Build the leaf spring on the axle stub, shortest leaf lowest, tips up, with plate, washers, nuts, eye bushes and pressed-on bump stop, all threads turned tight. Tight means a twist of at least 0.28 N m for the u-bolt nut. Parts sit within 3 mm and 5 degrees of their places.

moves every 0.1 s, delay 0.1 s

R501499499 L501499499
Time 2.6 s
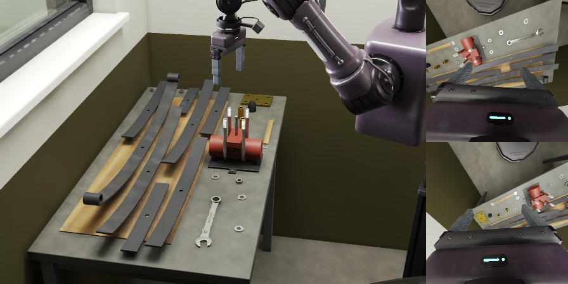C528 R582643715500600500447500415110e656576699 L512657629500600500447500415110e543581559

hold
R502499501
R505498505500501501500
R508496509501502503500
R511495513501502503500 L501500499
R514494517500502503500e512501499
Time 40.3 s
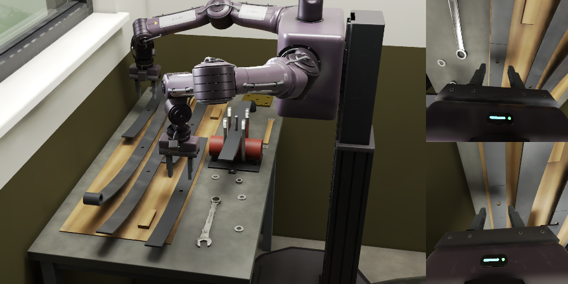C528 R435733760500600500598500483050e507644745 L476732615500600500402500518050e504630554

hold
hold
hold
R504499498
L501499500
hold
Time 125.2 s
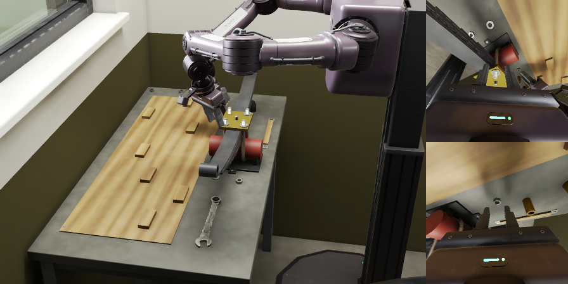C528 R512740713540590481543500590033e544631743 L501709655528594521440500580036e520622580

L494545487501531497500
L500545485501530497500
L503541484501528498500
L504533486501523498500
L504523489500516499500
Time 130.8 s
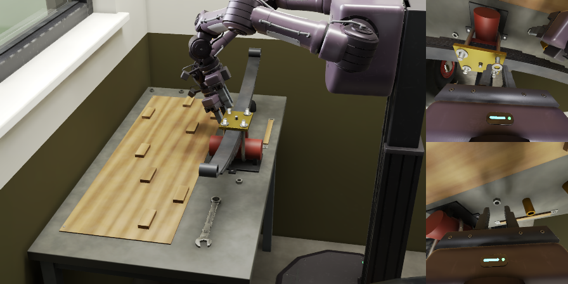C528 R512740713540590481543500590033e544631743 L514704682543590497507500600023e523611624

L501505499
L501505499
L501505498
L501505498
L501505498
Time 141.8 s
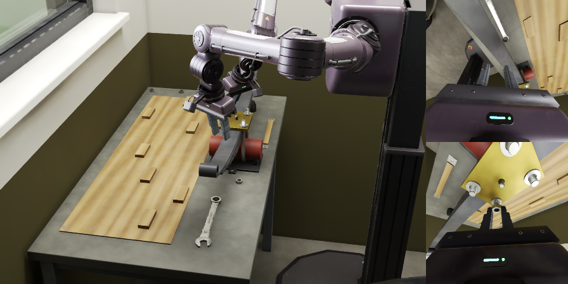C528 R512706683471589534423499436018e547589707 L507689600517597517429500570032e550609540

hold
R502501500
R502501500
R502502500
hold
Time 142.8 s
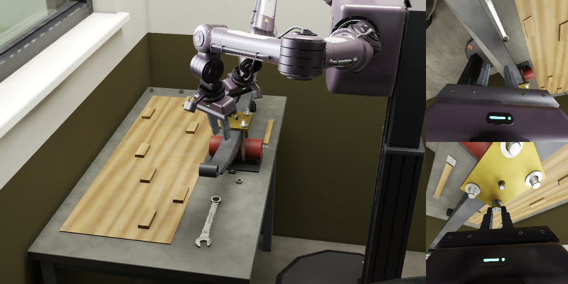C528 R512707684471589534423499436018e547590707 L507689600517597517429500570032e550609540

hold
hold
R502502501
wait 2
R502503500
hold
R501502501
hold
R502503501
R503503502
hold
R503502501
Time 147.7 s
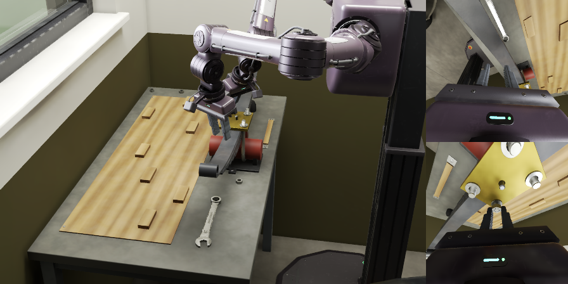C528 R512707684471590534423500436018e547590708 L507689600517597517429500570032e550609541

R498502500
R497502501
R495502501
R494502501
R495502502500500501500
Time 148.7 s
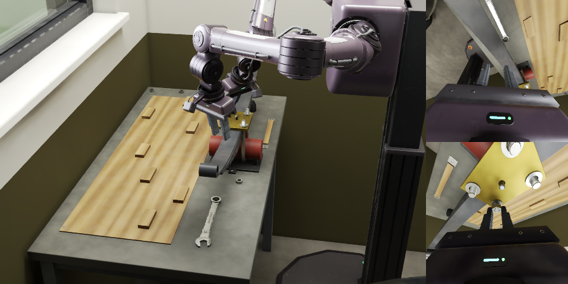C528 R512707684473590533423500436018e547590708 L507689600517597517429500570032e550609541

R499500501
R501499501
hold
hold
hold
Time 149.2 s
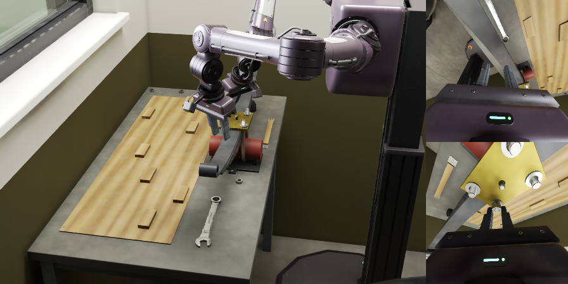C528 R512707684472590533423500436018e547590708 L507689600517597517429500570032e550609541

R502499501
hold
hold
hold
R502499501500500500511
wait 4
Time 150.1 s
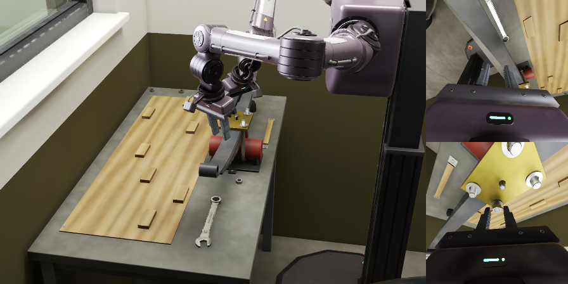C528 R512707684472590533423500436029e547589708 L507689600517597517429500570032e550609540

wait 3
R501500501
hold
hold
R500500500493500495500
R500502499487500490500
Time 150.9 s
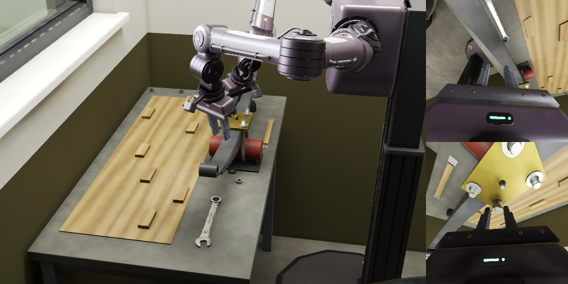C528 R512707684473591532424501436029e547590708 L507689600517597517429500570032e550609540

R501502500484500488500
R503501500484500488500
R503499499485500488500
R503499498486500489483
R502500498491500493500
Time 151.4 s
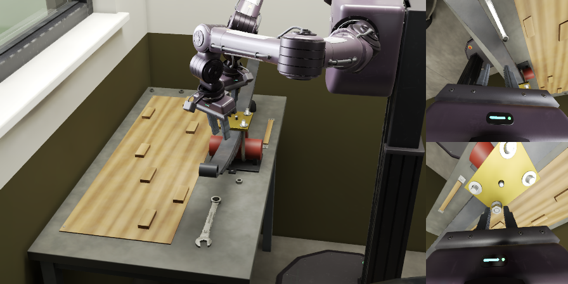C528 R512708683496600505423500436029e548591727 L507689600517597517429500570032e550609540

hold
hold
hold
hold
R501499500499504501500
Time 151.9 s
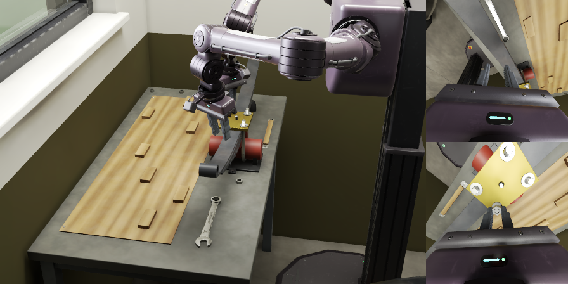C528 R513708683500600500423501436018e548593731 L507689600517597517429500570032e551609540

R501499500499523501500
R501499500500543500500
R500499499500552500500
R500499499499554501500
R499499499499555501500e497515508
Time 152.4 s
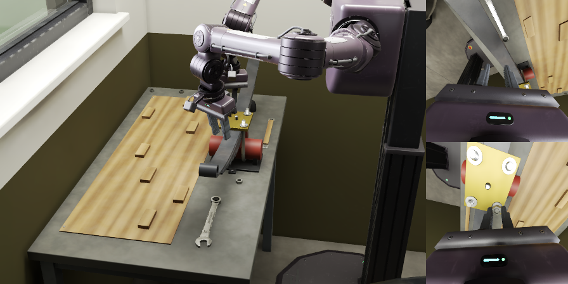C528 R513708683501600500400501494018e547597735 L507689600517597517429500570032e551609540

R498499499500555501500
R498499499500555501500
R497499499499555501500
R497499500500555502500e499512507
R496499500500555502500
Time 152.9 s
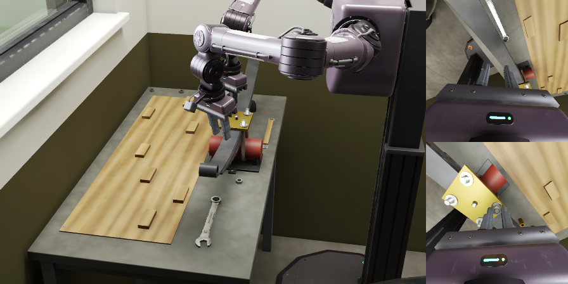C528 R514708683501600500443500582018e546605740 L507689600517597517429500570032e550609540

R496499501500555502500
R495499501500555502500
R495499502500555501500e499508502
R495499503500555502500e500499499
R495499503501555502500e499501498
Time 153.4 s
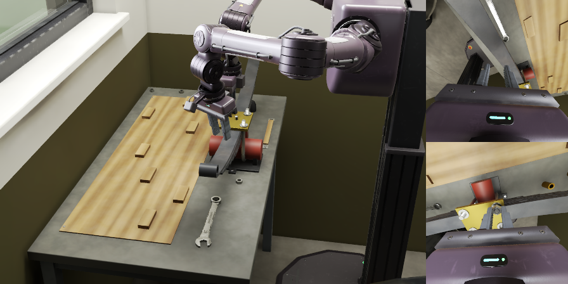C528 R514708682501600499540500591018e546612743 L507689600517597517429500570032e550609541

R496499504501555501500e499499497
R496499504501555501500e499500498
R497499505501555501500e499501498
R497499505501555501500e499501498
R498499505501555501500e499497496
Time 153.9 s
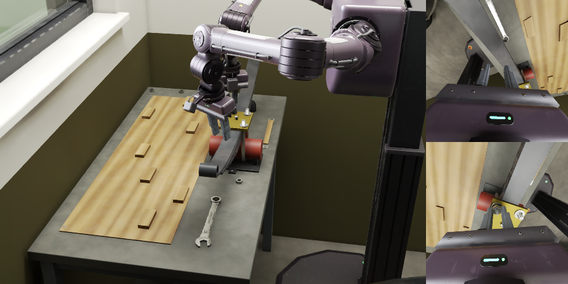C528 R513709681501600499599499513018e546612743 L507689600517597517429500570032e550609541

R498499505501555501500e499497496
R499499505501555500500e499501498
R500499505501555500500e499499498
R500499505501552500510e499501499
R501499505501533500500
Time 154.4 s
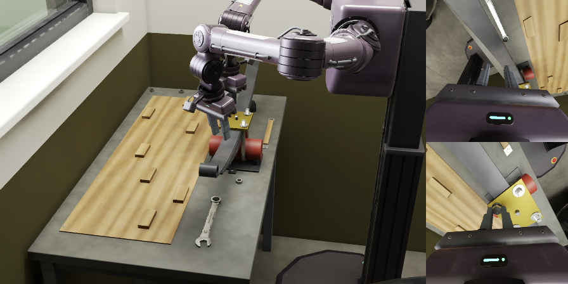C528 R513709682500600499563499422018e546611743 L507689600517597517429500570032e550609541

R501499504
hold
hold
hold
R502499500500496500500
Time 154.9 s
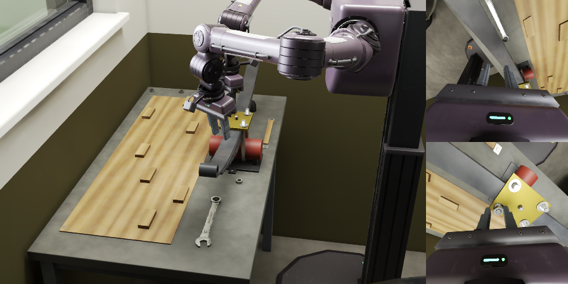C528 R512709683500600500547500412028e546612743 L507689600517597517429500570032e550609540

R502499500500476500500
R501500501500454500500e500489495
R501500501500444500500
R501499501501443500500
R501499501501443500500e500486491
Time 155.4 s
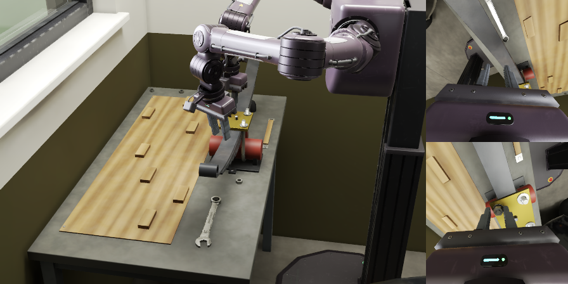C528 R513709682500600500592500461028e546608742 L507689600517597517429500570032e551609540

R501499501500442500500
R502499501500442500500e501485491
R502499501500443500500
R501499500500443500500e501486489
R501500500500442500500
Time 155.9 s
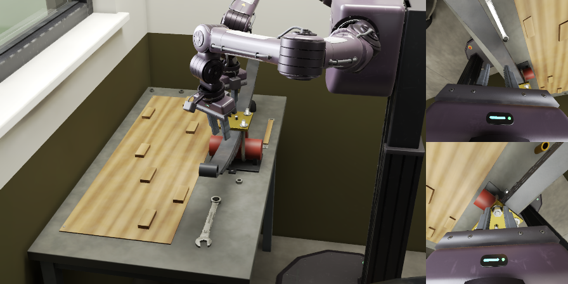C528 R513709683500600500577500563028e547600737 L507689600517597517429500570032e551609540

R501500501500442500500e502485488
R501499501500443500500e501492493
R502499501500443500500e500500499
R502500501500443500500e500500500
R501499501500442500500e499501499
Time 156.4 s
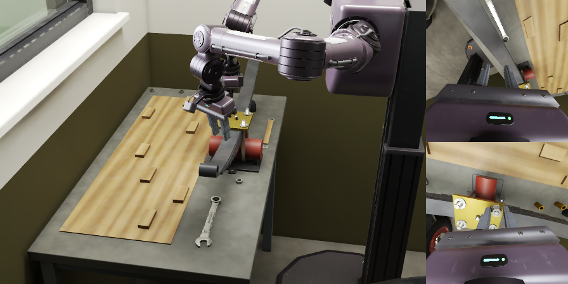C528 R513709682500600500479500598028e548595733 L507689600517597517429500570032e551609540

R501499501500442500500
R501500501500443500500e499501499
R501499500500442500500e498505502
R501499501500442500500
R501499501500442500500e499501499
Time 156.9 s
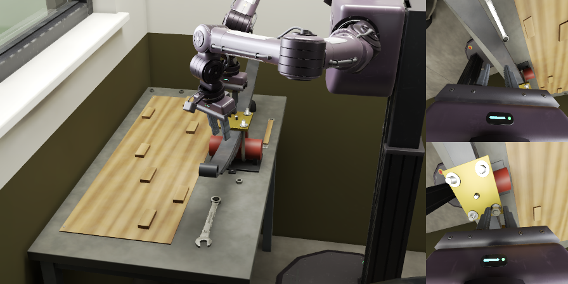C528 R512708682500600500404500527028e548595733 L507689600517597517429500570032e551609540

R502500501500443500500e499504501
R502500501500443500500e499502499
R501499501500442500500
R501499500500446500484
R502499500500467500500
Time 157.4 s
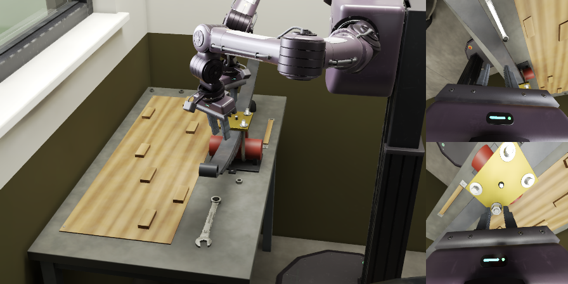C528 R512709683500600500431500427028e548593732 L507689600517597517429500570032e551609540

R502499501500489500500
hold
hold
hold
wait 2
R501500501500524500500
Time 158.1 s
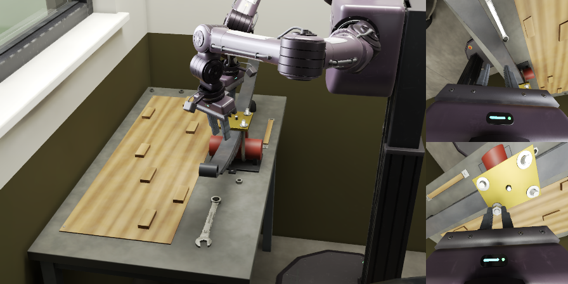C528 R513708682500600500447500415018e549591730 L507689600517597517429500570032e551609540

R501500501500548500500
R500500501500557501500
R500500500500558501500
R500500500499558500500
R499500500499558501500
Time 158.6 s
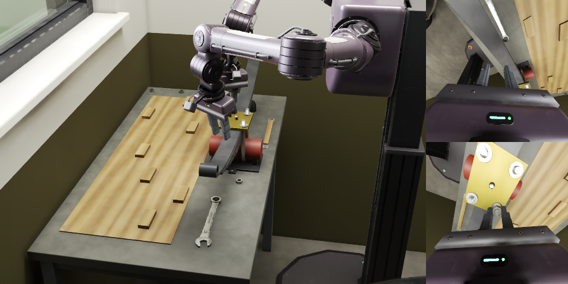C528 R513708683500600500402500478018e547598735 L507689600517597517429500570032e550609540

R499500500500558501500e497514506
R498500500500558501500
R498500500500557501500
R497500501500558501500
R497500501500558501500
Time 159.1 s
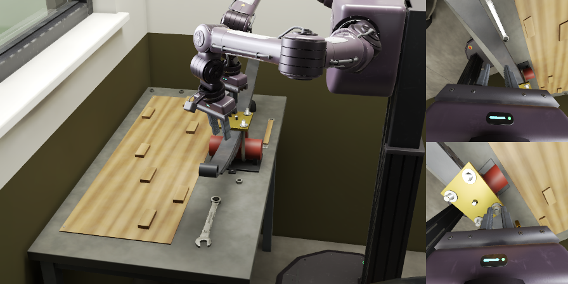C528 R514709682501600500435500576018e546606740 L507689600517597517429500570032e550609540

R497500501500558501500e499513505
R496500502500558501500
R496500502500558501500e499503499
R496500503500558502500e500500500
R496500503501558502500e499498497
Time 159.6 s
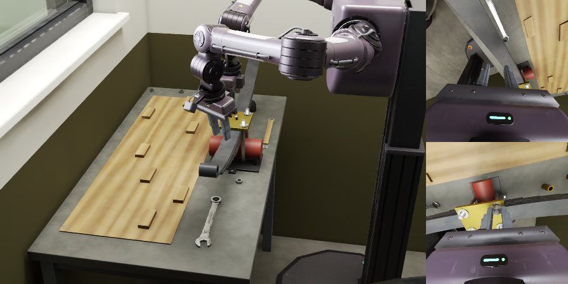C528 R514709682501600500538500593018e546612743 L507689600517597517429500570032e550609541

R497500503501558501500e499501499
R497500504501558501500e499498497
R497500504501559501500e499500498
R498500504501558501500e499499497
R498500504501558501500e499500498
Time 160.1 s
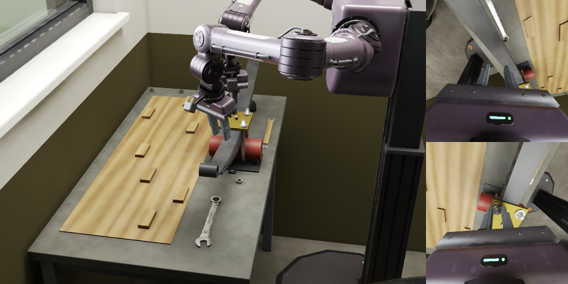C528 R513709682501600499600499509018e546612743 L507689600517597517429500570032e550609541

R499500504501558501500e499499498
R499500504501558500500e499500498
R500500504501554500510e499504500
R500500504501534500500
hold
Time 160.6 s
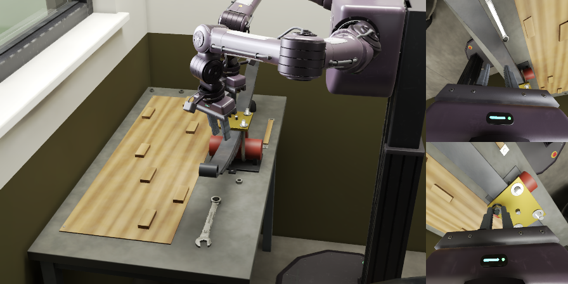C528 R513709682500600500556500417018e546613743 L507689600517597517429500570032e550609541

hold
R502499500500496501500
R502499499500476501500
R502499500500454500500
R501499501500444500500e500486493
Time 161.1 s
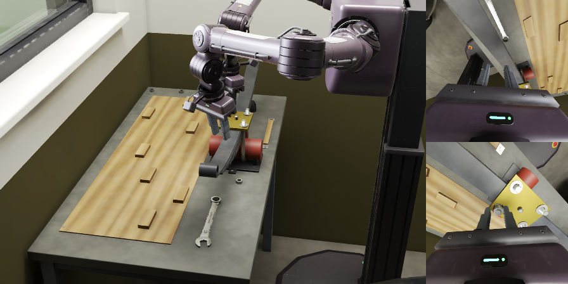C528 R513709683500600500559500420028e546612743 L507689600517597517429500570032e551609540

R501500501500443500500
R501499501500443500500
R501499501501442500500e500485490
R501499501500442501500
R502499500500442500500
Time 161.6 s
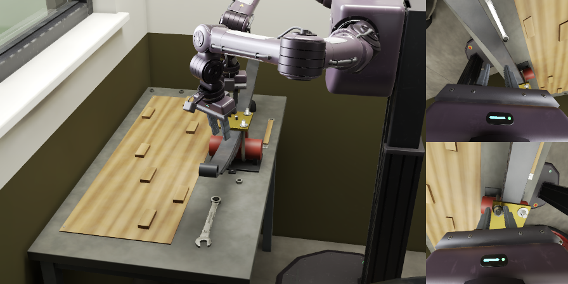C528 R512709683500600500599500514028e546605739 L507689600517597517429500570032e551609540

R502500501500442500500e501485488
R501500501500443500500
R501499501500443500500
R501499500500443500500
R501499500500442500500e500495494
